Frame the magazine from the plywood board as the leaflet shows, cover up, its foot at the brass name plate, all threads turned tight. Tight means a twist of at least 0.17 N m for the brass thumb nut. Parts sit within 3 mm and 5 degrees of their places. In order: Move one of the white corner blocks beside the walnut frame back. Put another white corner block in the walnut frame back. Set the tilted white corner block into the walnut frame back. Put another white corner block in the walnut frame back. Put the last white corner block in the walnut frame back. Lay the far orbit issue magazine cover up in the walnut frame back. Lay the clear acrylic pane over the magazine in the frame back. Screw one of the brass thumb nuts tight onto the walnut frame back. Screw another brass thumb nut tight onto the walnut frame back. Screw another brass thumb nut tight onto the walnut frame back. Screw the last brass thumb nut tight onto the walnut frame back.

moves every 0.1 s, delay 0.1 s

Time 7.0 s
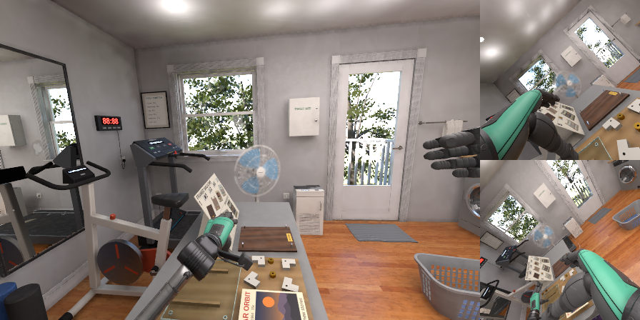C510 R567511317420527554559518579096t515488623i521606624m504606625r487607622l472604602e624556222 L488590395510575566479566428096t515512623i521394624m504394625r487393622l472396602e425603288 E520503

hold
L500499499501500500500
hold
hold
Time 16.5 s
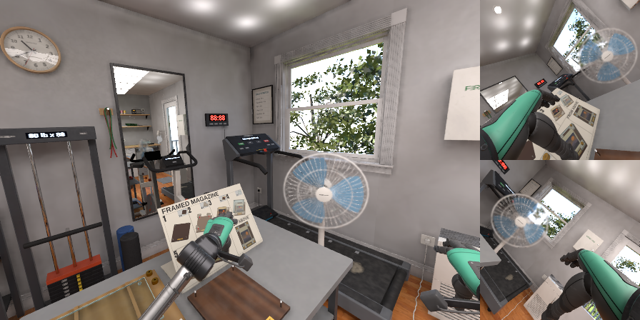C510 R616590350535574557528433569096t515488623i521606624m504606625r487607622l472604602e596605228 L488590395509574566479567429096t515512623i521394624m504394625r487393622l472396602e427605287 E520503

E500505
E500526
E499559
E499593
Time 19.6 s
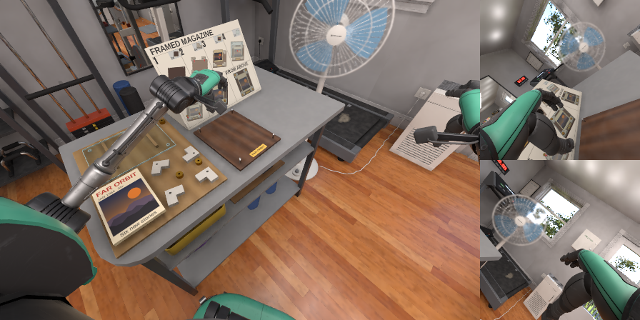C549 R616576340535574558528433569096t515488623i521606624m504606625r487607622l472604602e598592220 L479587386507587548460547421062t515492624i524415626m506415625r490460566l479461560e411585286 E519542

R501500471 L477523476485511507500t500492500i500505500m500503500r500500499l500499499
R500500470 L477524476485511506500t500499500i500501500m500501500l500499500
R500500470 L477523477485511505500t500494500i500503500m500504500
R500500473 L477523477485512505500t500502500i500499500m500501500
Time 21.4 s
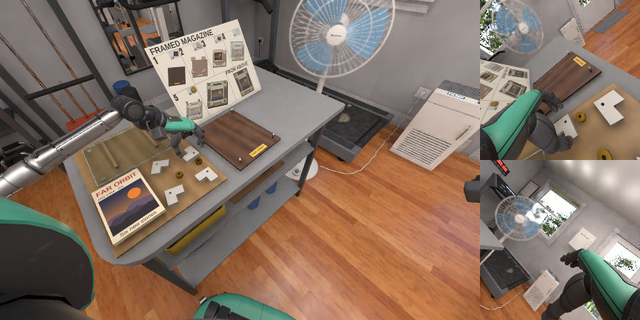C549 R616576314535574557528433569096t515488623i521606624m504606625r487607622l472604602e598590191 L456614361500600500427500432057t515489624i524417626m506417625r490460566l479460560e390567277 E519542

L498514500501498500500
L500512500
L500509500
L500505500
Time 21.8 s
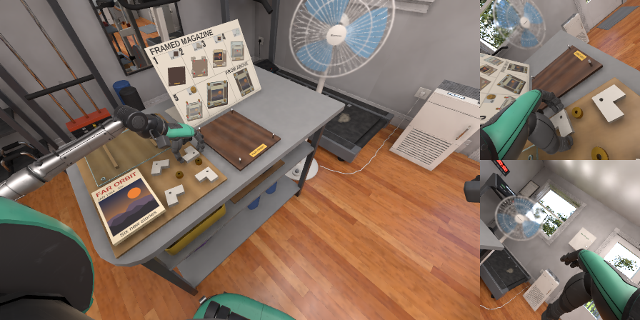C549 R616576314535574557528433569096t515488623i521606624m504606625r487607622l472604602e598590191 L455620361500600501429501429057t515489624i524417626m506417625r490460566l479460560e390569275 E519542

hold
hold
L500500500t500495500i500505500m500505500
L500499501
Lt500495500i500505500m500505500
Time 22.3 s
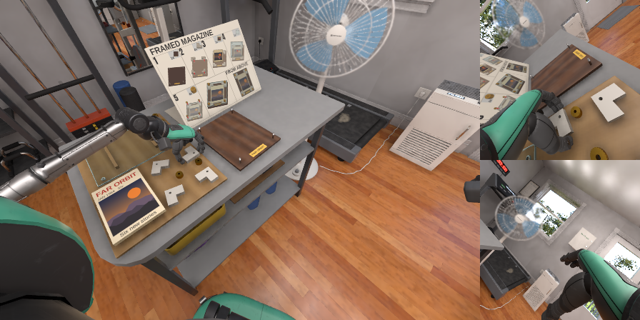C549 R616576314535574557528433569096t515488623i521606624m504606625r487607622l472604602e598590191 L455621361500600501429500429055t515489624i524418626m506418625r490460566l479460560e390569275 E519542

Lt500501500i500505500m500505500
Lt500496500i500502500m500502500r500500499
Lt501487498i500505499m500504498r500500497l500500498
Lt501477496i499507498m500507497
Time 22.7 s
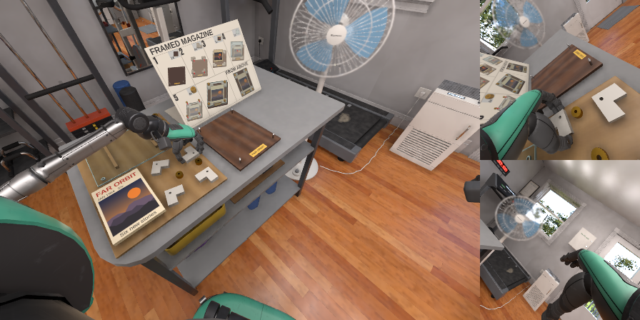C549 R616576314535574557528433569096t515488623i521606624m504606625r487607622l472604602e598590191 L455621361500600501429500429049t515487625i524423626m506423626r490460566l479460560e390569275 E519542

L500497500t501477495i499510498m500509497r500500497l501500497
L502482500i499512498m500511498r500500497
L506467501t502479496m500512498r500500497l501499498
L521466506r500500497l500500498
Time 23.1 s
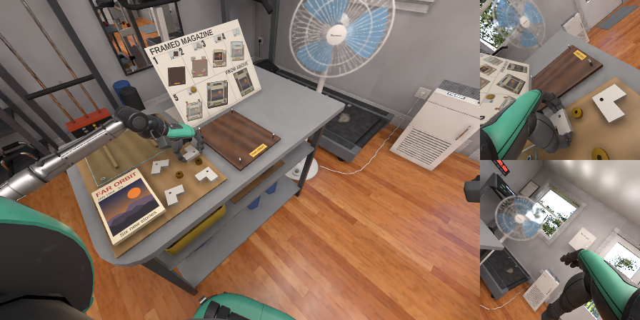C549 R616576314535574557528433569096t515488623i521606624m504606625r487607622l472604602e598590191 L455618361500600501429501429046t515484624i524423625m506422625r490460562l479460557e390568275 E519542

L537476510r500500497l500500498
L549488514499500500500
L553495515t501478496r500499497l500499498
L555499515
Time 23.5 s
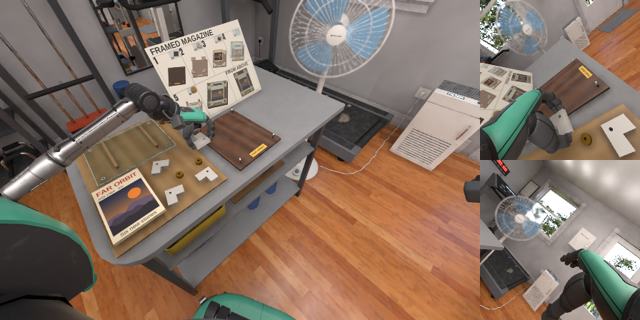C549 R616576314535574557528433569096t515488623i521606624m504606625r487607622l472604602e598590191 L468608365500600500429500429046t515484624i524423625m507423625r490460559l479460554e398572285 E519542

L555499514
L554499514501501500500r499499499l500499498
L554500514
L554500515
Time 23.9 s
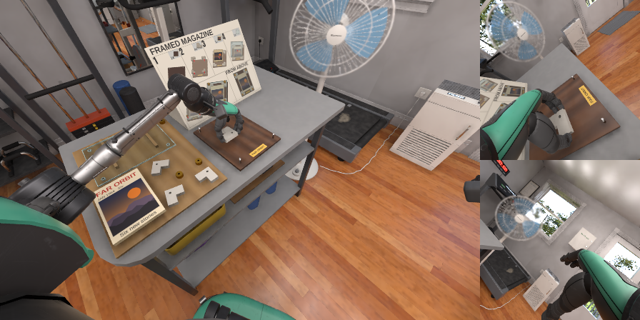C549 R616576314535574557528433569096t515488623i521606624m504606625r487607622l472604602e598590191 L491607371500600499429499430046t515484624i524423625m507423625r490459557l478459552e416578296 E519542

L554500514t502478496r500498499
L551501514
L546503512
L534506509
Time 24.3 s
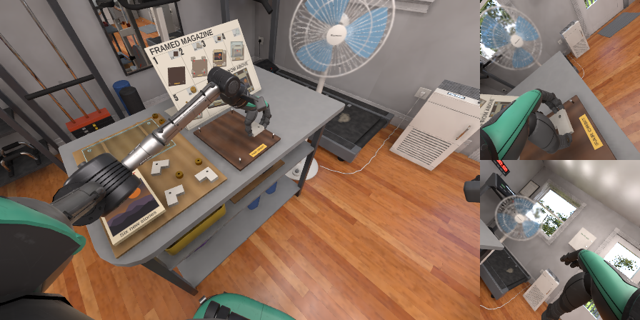C549 R616576314535574557528433569096t515488623i521606624m504606625r487607622l472604602e598590191 L513608377499600500428499430046t515484624i524423625m507423625r490457556l478458551e436578304 E519542

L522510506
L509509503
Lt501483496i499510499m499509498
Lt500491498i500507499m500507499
